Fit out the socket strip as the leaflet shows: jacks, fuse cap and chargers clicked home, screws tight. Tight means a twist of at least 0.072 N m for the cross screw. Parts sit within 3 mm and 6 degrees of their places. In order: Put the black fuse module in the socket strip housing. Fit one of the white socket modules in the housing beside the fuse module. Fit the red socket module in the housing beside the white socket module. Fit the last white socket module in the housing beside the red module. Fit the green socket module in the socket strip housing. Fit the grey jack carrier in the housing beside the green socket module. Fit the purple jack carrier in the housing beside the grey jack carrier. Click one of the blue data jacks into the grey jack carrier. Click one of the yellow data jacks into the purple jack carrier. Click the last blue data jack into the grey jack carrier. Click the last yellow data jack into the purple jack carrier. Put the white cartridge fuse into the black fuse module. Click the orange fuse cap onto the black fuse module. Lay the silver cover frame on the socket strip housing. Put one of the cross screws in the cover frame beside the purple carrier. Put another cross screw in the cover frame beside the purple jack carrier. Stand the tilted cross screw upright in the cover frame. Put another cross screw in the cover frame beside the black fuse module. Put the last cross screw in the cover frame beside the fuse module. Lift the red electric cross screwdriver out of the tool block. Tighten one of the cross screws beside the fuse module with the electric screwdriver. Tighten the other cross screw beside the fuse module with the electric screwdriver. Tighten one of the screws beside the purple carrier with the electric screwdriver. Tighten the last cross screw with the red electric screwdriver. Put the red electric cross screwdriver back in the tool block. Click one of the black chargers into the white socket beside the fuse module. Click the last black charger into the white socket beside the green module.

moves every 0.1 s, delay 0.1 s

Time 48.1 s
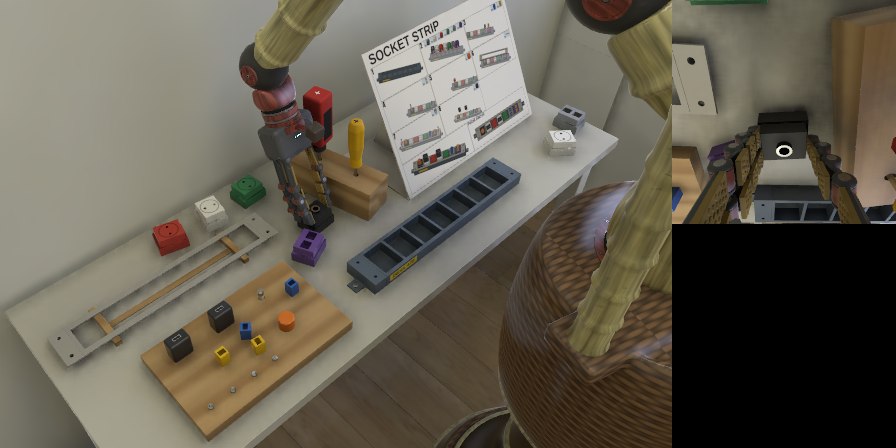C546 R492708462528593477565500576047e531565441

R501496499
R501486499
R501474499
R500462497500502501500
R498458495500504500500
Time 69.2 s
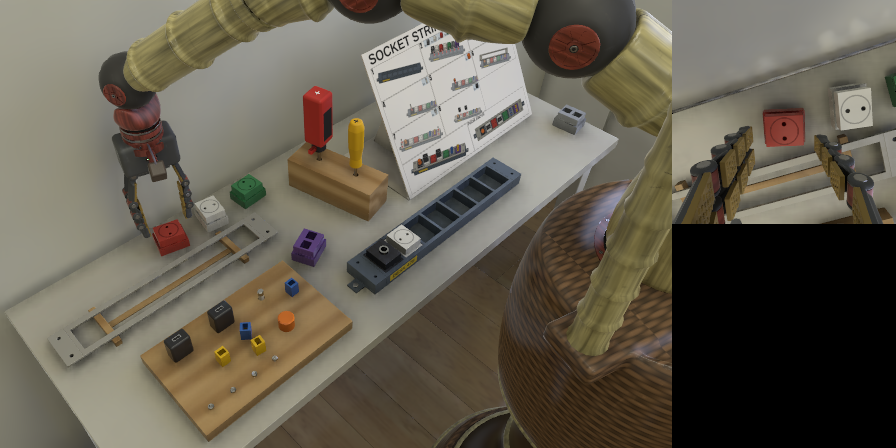C546 R426700447500600500588500548066e513577420

hold
R501507502
R500517504501499501500
R500523503
R500519501
R502509500
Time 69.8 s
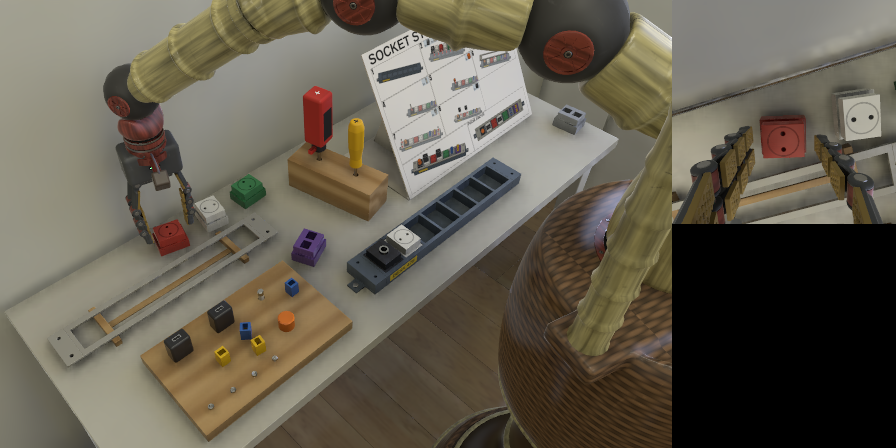C546 R426708449500600500588500548066e512584421

R502501499
hold
R502498499
R502498500500500500472
hold
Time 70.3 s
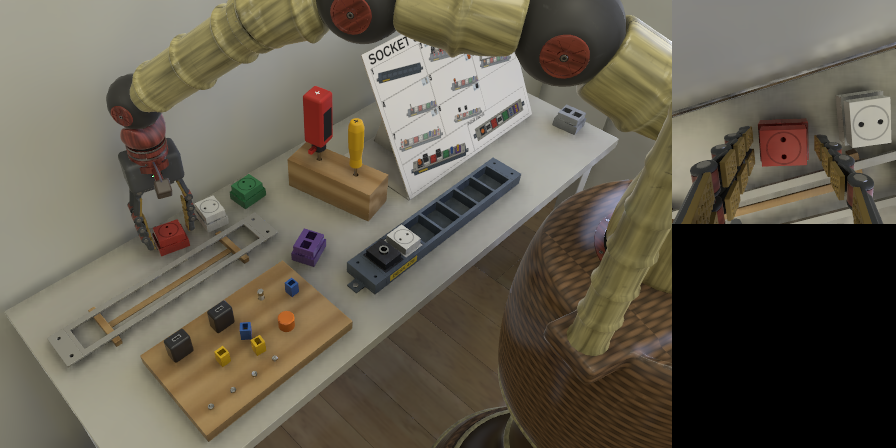C546 R426710449499600500588500548066e511584421

hold
hold
hold
hold
hold
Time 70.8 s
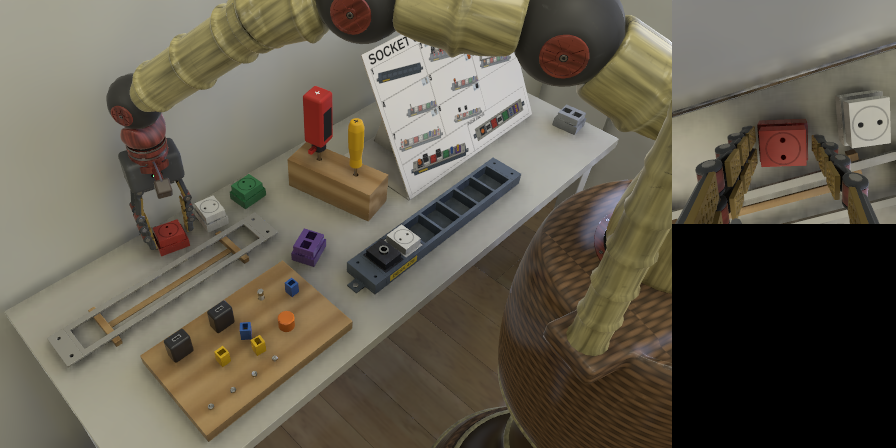C546 R426710449500600500588500548053e511584421

hold
hold
hold
R501496499
R503486499500501500500
